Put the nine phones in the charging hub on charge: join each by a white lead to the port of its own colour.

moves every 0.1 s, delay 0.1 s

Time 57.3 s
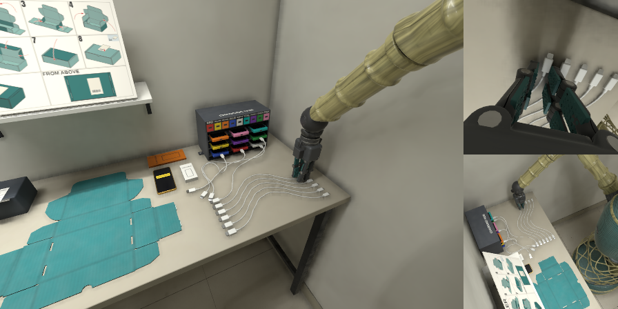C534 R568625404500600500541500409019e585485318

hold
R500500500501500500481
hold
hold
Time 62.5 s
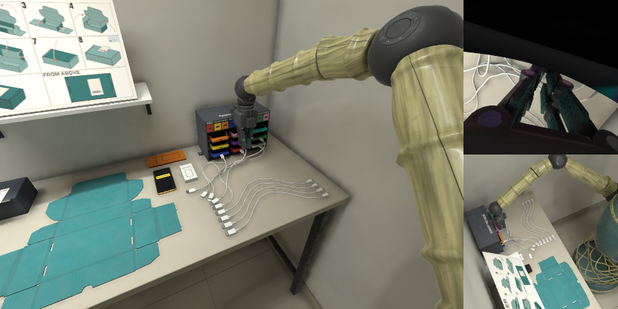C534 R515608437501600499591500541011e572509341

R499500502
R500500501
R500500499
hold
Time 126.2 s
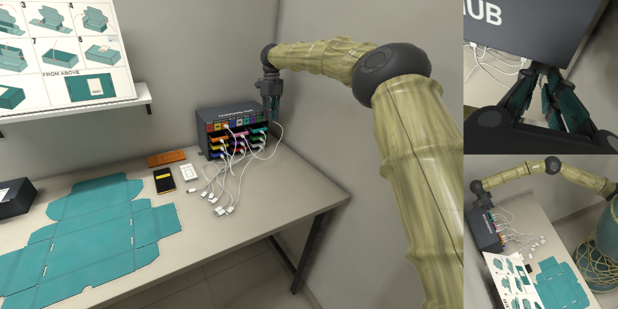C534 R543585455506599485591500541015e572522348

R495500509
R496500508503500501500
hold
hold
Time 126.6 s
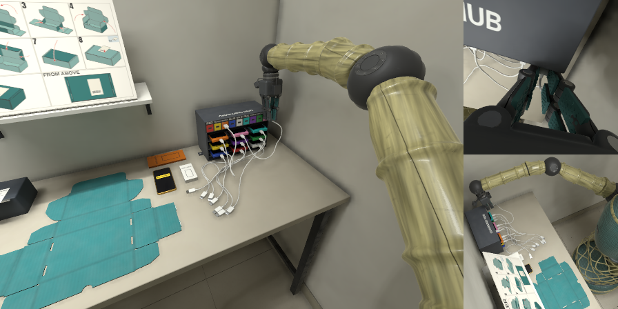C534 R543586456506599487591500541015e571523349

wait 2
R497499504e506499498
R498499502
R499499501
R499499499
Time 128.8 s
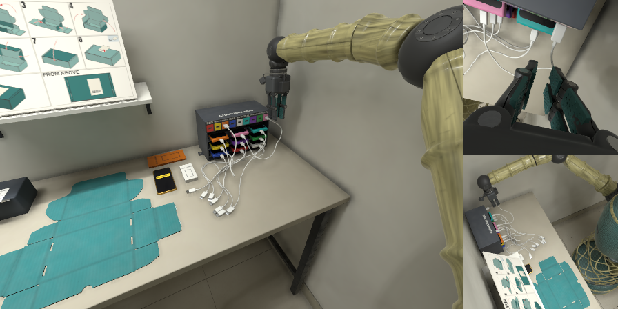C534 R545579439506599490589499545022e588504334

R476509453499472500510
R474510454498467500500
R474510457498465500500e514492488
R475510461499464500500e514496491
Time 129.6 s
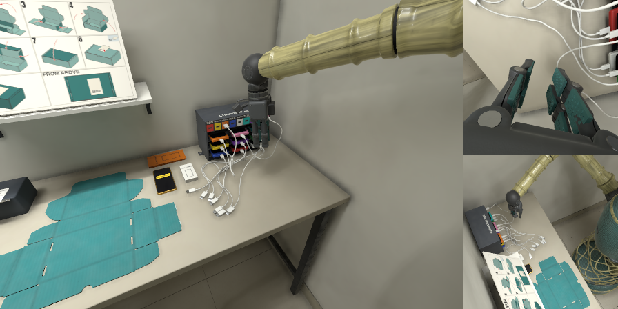C534 R523588400515599500504499600032e600496323

R477509464499464500500e509501496
R476509463500464500500e508502498
R475510462500464500500e507502499
R475513461500464500500e505503501
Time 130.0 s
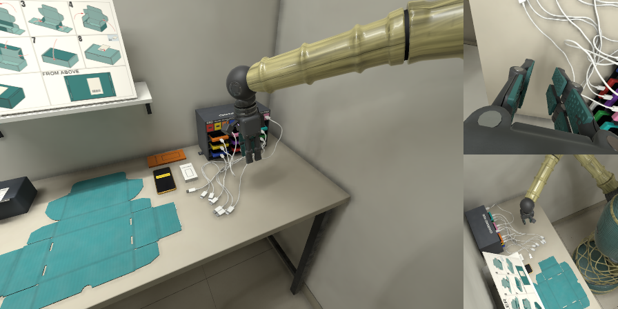C534 R514592386514599508456499590032e603496321

R476518461499465500500e503506504
R479526467499469500500e501511508
R484534475500474500500e499515513
R491538486500483500500e498517515
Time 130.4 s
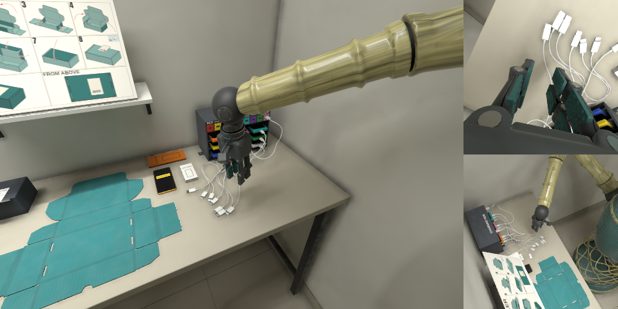C534 R503604369509598515415500553032e603500325

R497537496500492500500e497516514
R500530500500497501500
R500521499
R500510499500500500500
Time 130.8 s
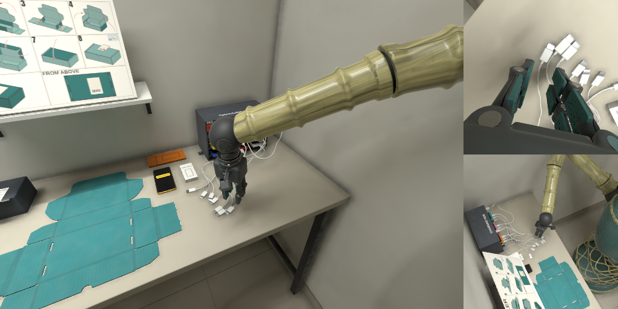C534 R503617368507599515411500546032e601505329

R500503500
hold
hold
R503501505500497500490
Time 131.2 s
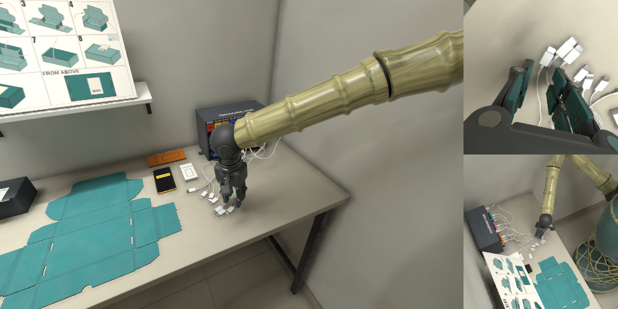C534 R503618368508599515411500546032e601505330

R507503510500493500500
R510505512499492500500
R511506513499493500500
R510506512500496500500e511510502
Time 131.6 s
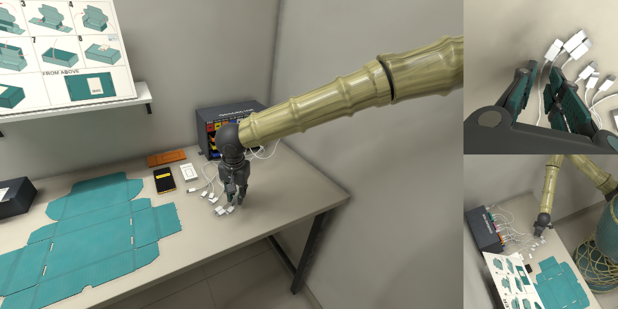C534 R506619372506599515407500537022e605509330

R508507510
R504510505
R501510501
R500506500
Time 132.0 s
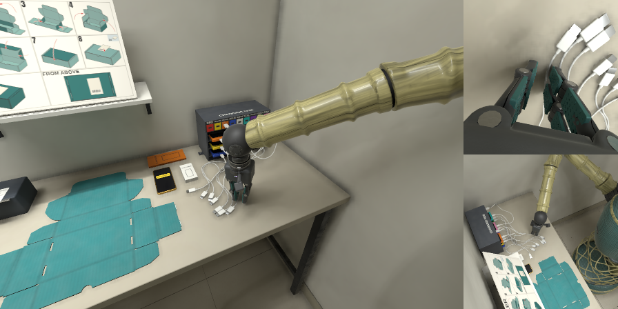C534 R509623376506599515406500535022e606512332

R500501500
R499499500500504500500
R497500500500507500500
R496500500500509500500
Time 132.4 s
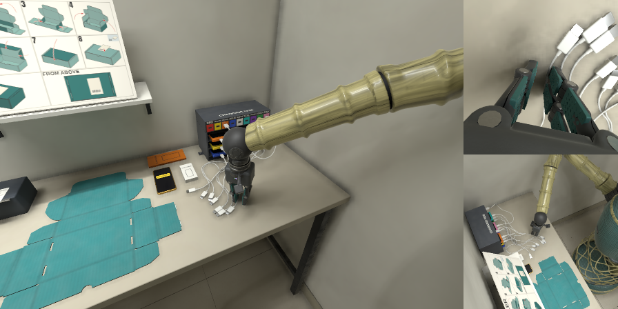C534 R509624376506599515408500539022e605511332

R496500498500509500500e493498502
R496500496501509500500e494498502
R496500494501509500500
R496500492500508500500
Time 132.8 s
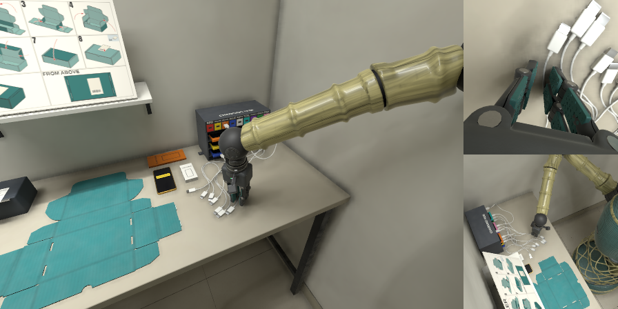C534 R507624375508599515414500551022e602510332

R497500492500508500500
R497500492500506500500
R497500492499503500500
R496500493
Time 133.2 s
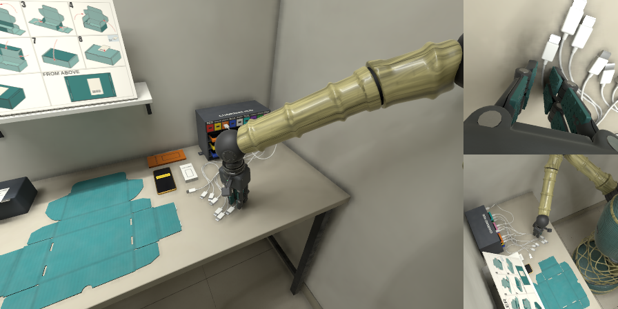C534 R506624371510599514420499560022e600508332

R495500493
R494500492
R494500492e495499501
R496500495e497501501
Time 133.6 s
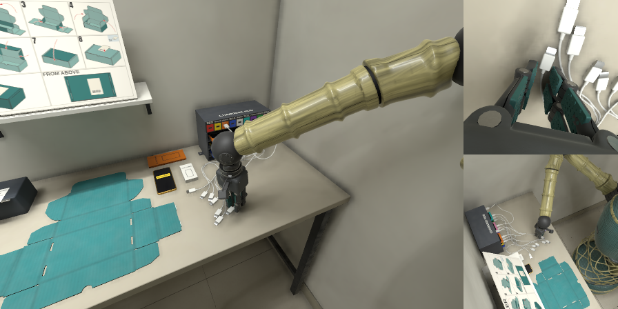C534 R504624368510599513420500560022e598507332

Re499501501
hold
hold
hold
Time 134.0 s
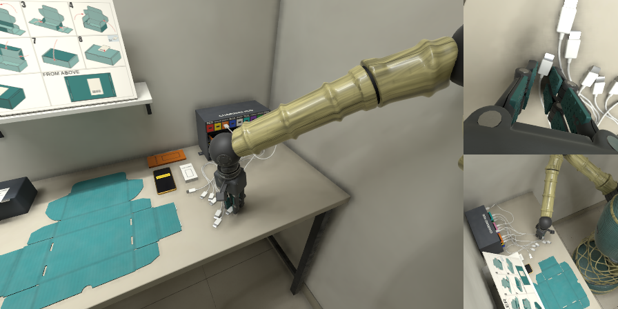C534 R503625367510599513420500560022e598507333

R500500500500500499478
hold
hold
hold
hold
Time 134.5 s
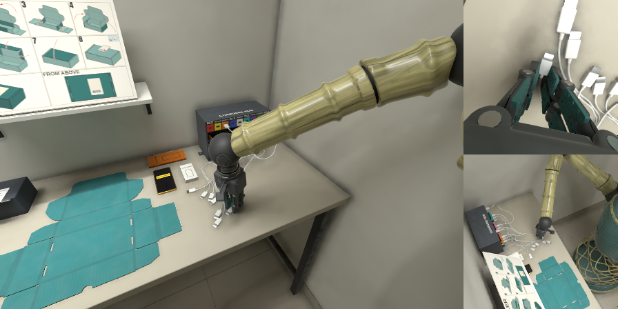C534 R503625367510599513420501560015e597507333

hold
R501491504
R504481508500502500500e509496493
R506473512500507501500
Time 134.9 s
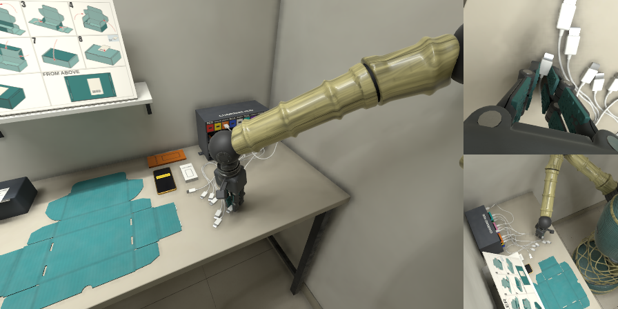C534 R504619370510599513422500562015e599506331

R507469514500514500500
R508463517500523499500e500482487
R508459519501531499500e497481487
R509458520500535500500e494481487
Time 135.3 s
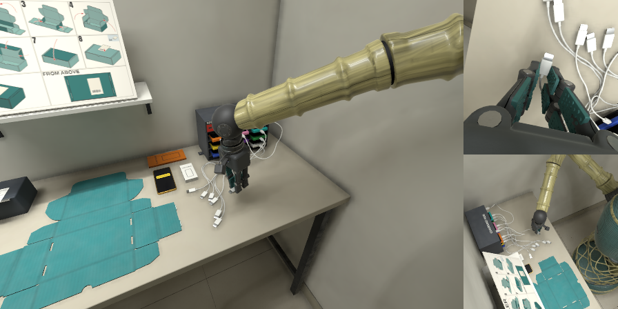C534 R508604376514599509445500584015e600499326

R510459521500537500500e491481487
R512464524500538499500e490484490
R513471528500538499500e489489495
R515480533500538499500e488494500
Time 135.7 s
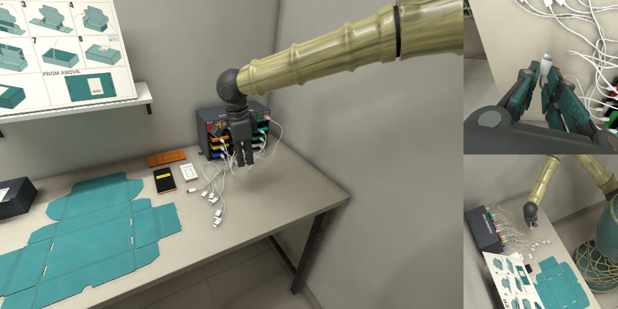C534 R514587389516599498508500600015e596492321

R517488536500537499500e488499504
R519493538501538499500e488502506
R519496540501538499500e487505509
R519496542501537500500e487507511
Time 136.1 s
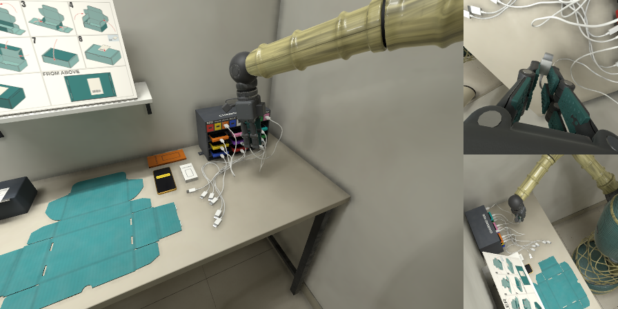C534 R522584406513599489562501579015e590493324

R519496544501535500500e487510513
R516497543501531499500e486513515
R511499541500525499500
R504501536500516500500
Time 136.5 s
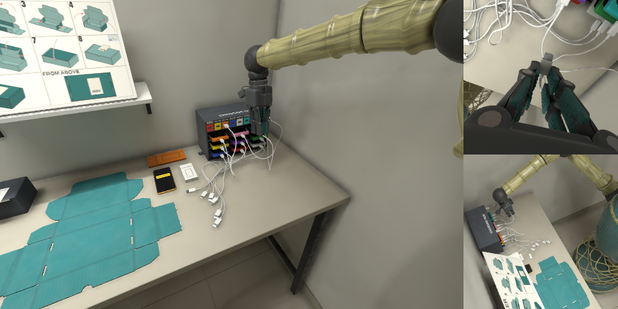C534 R528583423508598484588501547015e584499331

R498502532501508500500
R493503527
R490504524
R489505521
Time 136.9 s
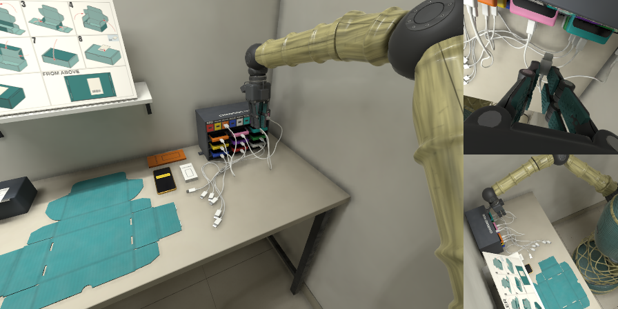C534 R525584437507599484591501541015e575507339

R491504517
R495502509
hold
R500499500
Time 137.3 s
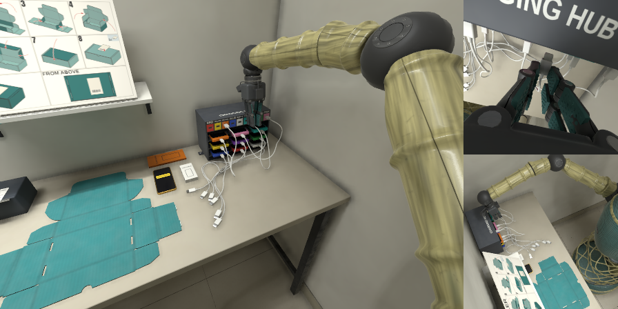C534 R524585440507599484591500541015e571511342

hold
R499500500
R497500501
R495500503
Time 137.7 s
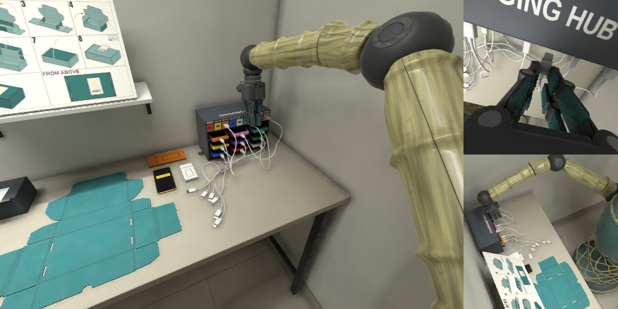C534 R523585441507599485591500541015e570511342

R495500505500500499500
R496500505
hold
hold
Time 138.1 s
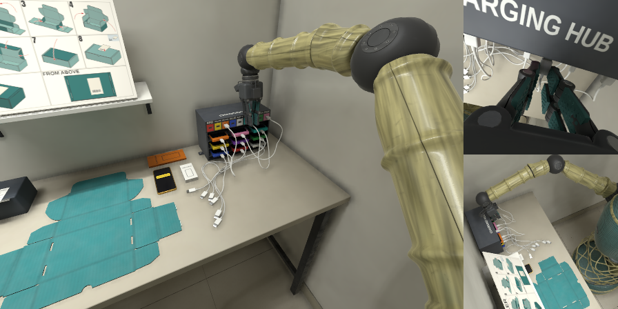C534 R522585443507598484591500541015e567512343

hold
hold
R498500501
R498500503
R497500504
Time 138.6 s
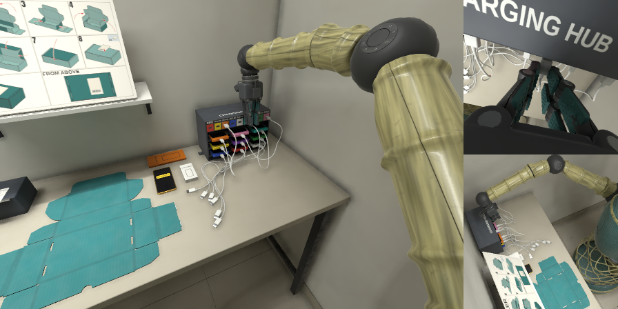C534 R521585443507599485591500541015e567513344

R497500505e498507504
R497500506
R497500507501500501500
R496500508503500501500
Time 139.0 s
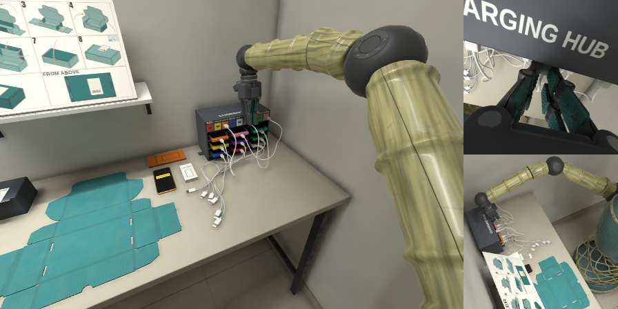C534 R521585445508598483591500541015e565516346

R496500509
R496500507503500501500
hold
hold
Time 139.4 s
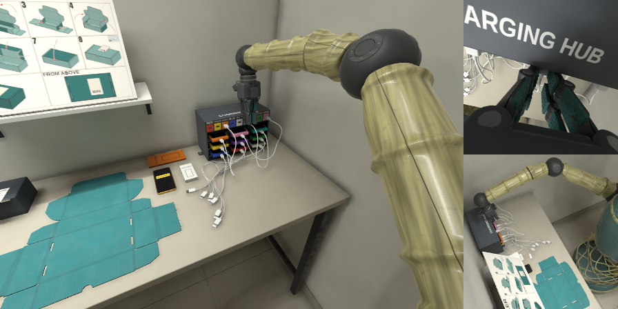C534 R520585446507599485591500541015e564516346

hold
hold
R498500504
R499500503
R499499501
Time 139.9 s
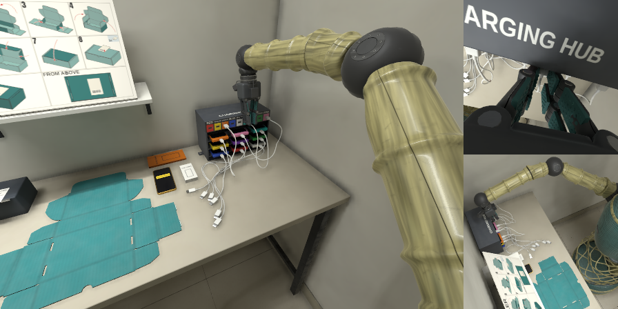C534 R520585446507599485591500541015e565515345

R499499500
R499499499
R500499499
hold
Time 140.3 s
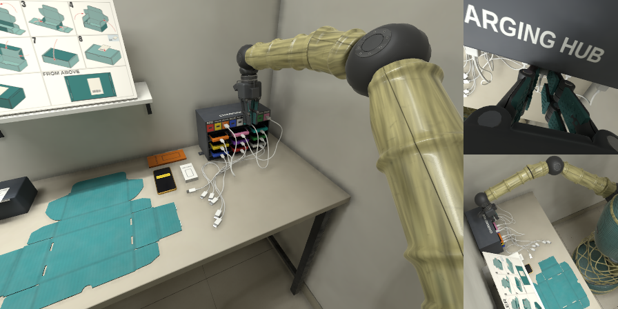C534 R521585445507599487591499541015e567514344

hold
R500499500500500500510
R500499499500500500507
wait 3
R500499500
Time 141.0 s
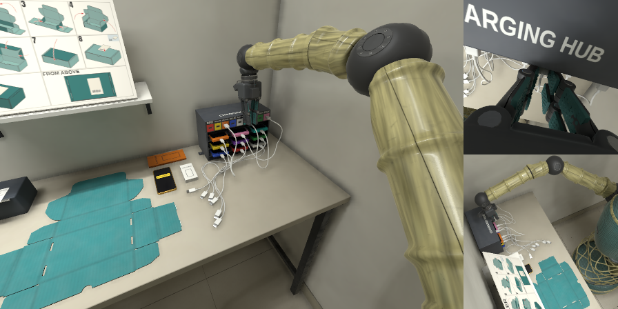C534 R521585445507599487591500541022e567514344

R500496499
R501489494
R506484483
R511484470
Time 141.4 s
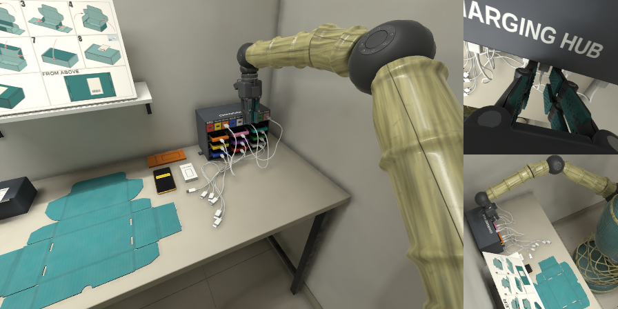C534 R521582443507599486591499541022e569510341

R509490459500496501500e532470475
R500498452499490500500e529474476
R490505449498482499500e520478479
R481509448497472499500e514482483
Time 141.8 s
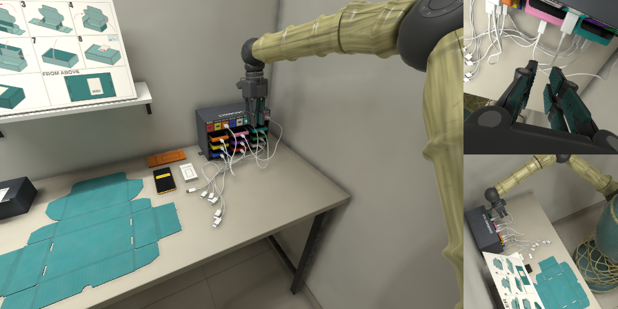C534 R522580422509599487584499554022e581497331

R478510448497464498510e510487487
R480511452497461498500e508491489
R481511455497461497500e506493491
R481510457498461497500e505493493
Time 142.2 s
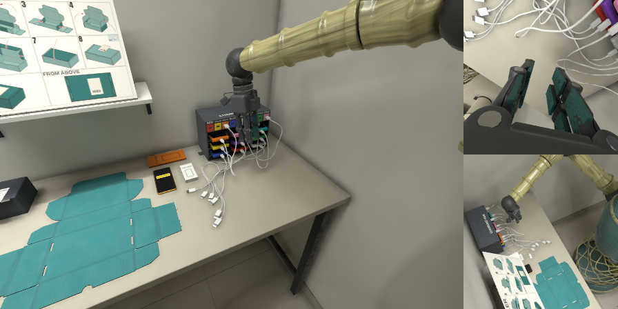C534 R514584403518598491548499588032e585492325

R480510458498461497500e504494494
R481510459499461497500e504495494
R481510459499462497500e504495494
R481510458500462497500e504496494
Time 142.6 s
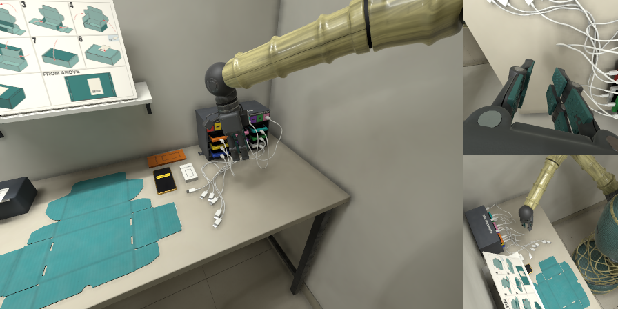C534 R506589384525597503490499599032e586489322

R481511458500461498500e504496495
R480513456500462498500e504497496
R481520458501464498500e501501500
R483529463502467498500e498505506
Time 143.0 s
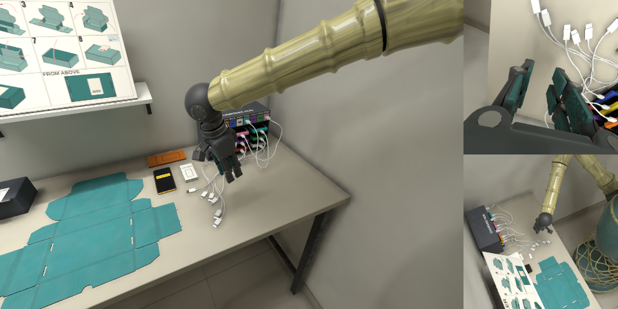C534 R497595365523595519436500577032e587488321

R488536474501474499500e496510512
R494540487500483500500e494514516
R498537497500492500500e493515515
R500528500500497500500e493512512
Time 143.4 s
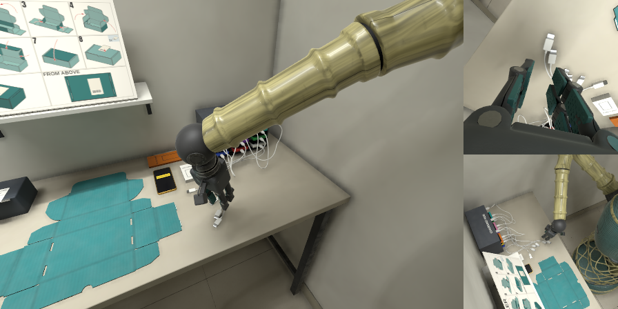C534 R493611356516595528414500550032e584493326

R500517499
R500506500
R500501500
hold
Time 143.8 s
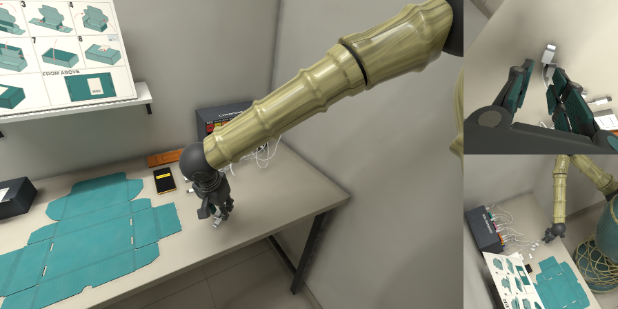C534 R493617356516595528413500549032e582495328

hold
R498502498500500500490
R496504495
R495504494
R495504494
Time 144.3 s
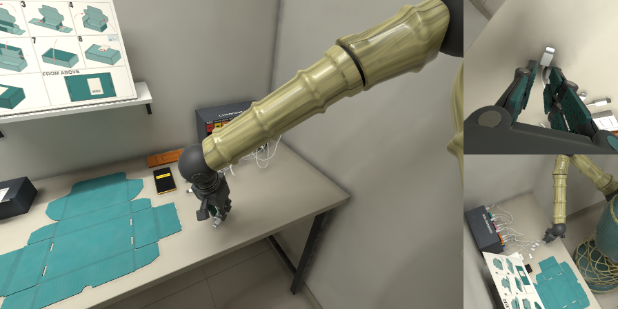C534 R492618354516595528413500549022e580495329

R497506496
R499508499
R500509500
R501509499
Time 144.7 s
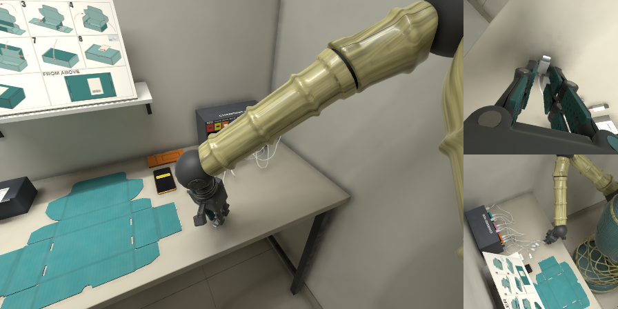C534 R491622353516595528413500549022e578496330

R500506499500501500500
hold
hold
R500499500500500500478
